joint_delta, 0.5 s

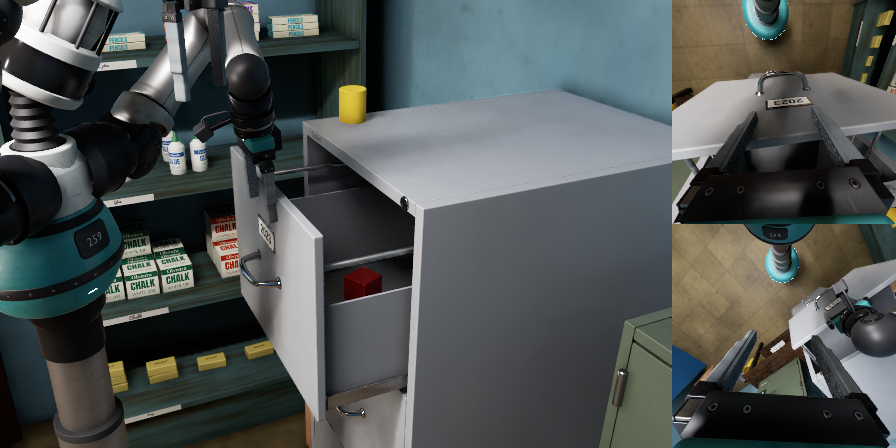R joints 161 0 -118 61 -18 109 -125, 274 40 1629, 0 0 -100, 0 100 0, 80. L joints -14 131 34 133 -54 82 -78, 254 222 1382, -3 16 -99, -73 67 13, 80. Torso joints 531. Camera 771 -721 1837, -34 84 -42, 93 37 -1

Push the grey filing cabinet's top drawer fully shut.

R499498500497500501500500 L459473435356366523374500
